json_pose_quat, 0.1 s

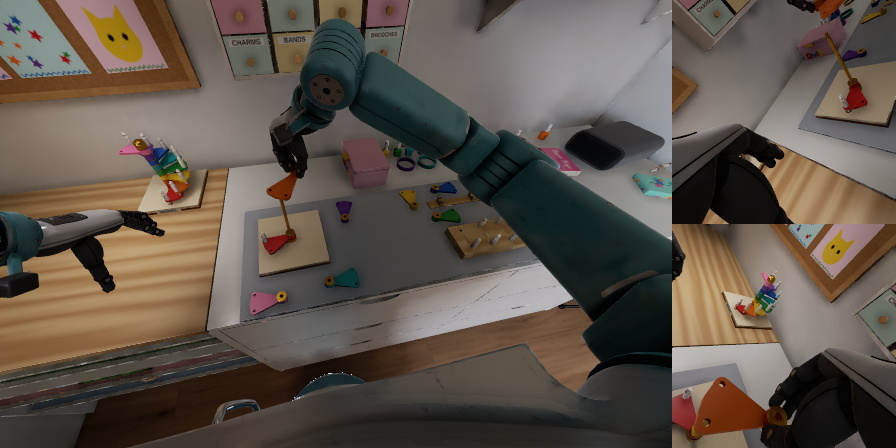R 514 -12 244, -1 -1 -100, 86 51 -1, 16, tips 16 31 124, 24 62 126, 6 61 125. L 416 304 171, 0 0 -100, -91 42 0, 96, tips 15 12 123, 21 -106 124, 4 -106 125. Base. Head -12 52. Camera 131 -16 537, 60 -13 -79, -21 -98 0
{"right": {"position": [0.514, -0.012, 0.244], "rotation": [0.002, -0.493, -0.870, 0.005], "gripper": 0.016, "thumb": [0.016, 0.031, 0.124], "index": [0.024, 0.062, 0.126], "middle": [0.006, 0.061, 0.125]}, "left": {"position": [0.416, 0.304, 0.171], "rotation": [0.000, -0.539, 0.842, 0.002], "gripper": 0.096, "thumb": [0.015, 0.012, 0.123], "index": [0.021, -0.106, 0.124], "middle": [0.004, -0.106, 0.125]}, "base": [0.000, 0.000, 0.000], "head": [-0.209, 0.906]}

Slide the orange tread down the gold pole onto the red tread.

{"right": {"position": [0.515, 0.019, 0.239], "rotation": [0.002, -0.483, -0.876, 0.003], "gripper": 0.001, "thumb": [0.016, 0.039, 0.122], "index": [0.023, 0.058, 0.124], "middle": [0.006, 0.058, 0.124]}, "head": [-0.208, 0.905]}
